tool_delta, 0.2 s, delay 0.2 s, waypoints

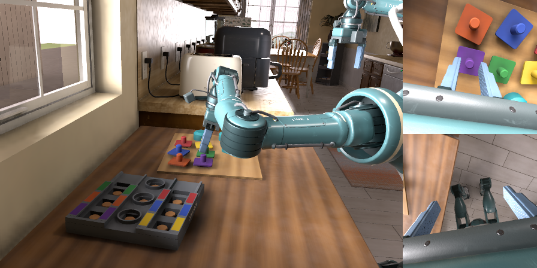R 498 118 1241, 0 100 0, 92 0 39, 110. L 22 348 993, -24 97 1, 4 0 100, 32. Base. Camera 416, 1 30 95, 100 -4 0

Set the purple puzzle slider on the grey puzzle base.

R500500500 L495500519500500500500 B500500500
